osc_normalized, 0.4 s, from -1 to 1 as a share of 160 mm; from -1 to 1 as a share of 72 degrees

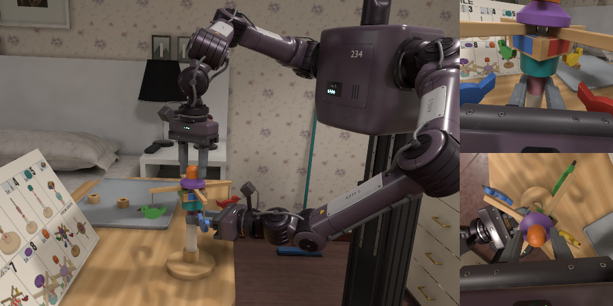R 554 -36 256, 0 1 -100, 51 -86 -1, 43. L 550 -32 140, 66 -75 -9, -75 -66 1, 26. Base. Camera 878 732 520, -47 -85 -25, -88 47 4

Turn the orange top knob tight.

[0.000, 0.000, 0.000, 0.000, 0.000, 0.000, 0.22, 0.000, 0.000, 0.000, 0.000, 0.000, 0.000, 0.26, 0.000, 0.000, 0.000]
